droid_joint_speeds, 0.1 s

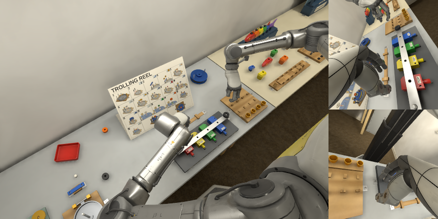R joints 56 61 -72 102 113 -80 -105, 492 -277 121, 0 1 -100, -86 51 0, 39, tips 14 23 134, 26 79 135, 7 79 136, -11 44 71. L joints 33 47 -61 125 46 -56 8, 486 77 115, 0 -1 -100, -36 93 0, 44, tips 14 -21 134, 26 -81 136, 7 -81 135, -11 -44 71. Torso joints 865. Base. Camera 157 421 952, 47 -35 -81, -60 -80 -1

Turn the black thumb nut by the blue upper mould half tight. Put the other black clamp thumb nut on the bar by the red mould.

[0.14, -0.33, -0.19, 0.21, -0.38, -0.60, -0.76, 0.62, 0.000, 0.000, 0.000, 0.000, 0.000, 0.000, 0.000, 0.000, 0.000, 0.000, 0.000, 0.000, -0.50, 0.44, 0.43, 0.06, -0.26, 0.23, 0.46, 0.58, 0.000, 0.000, 0.000, 0.000, 0.000, 0.000, 0.000, 0.000, 0.000, 0.000, 0.000, 0.000, -0.001, 0.000, 0.000, 0.00]
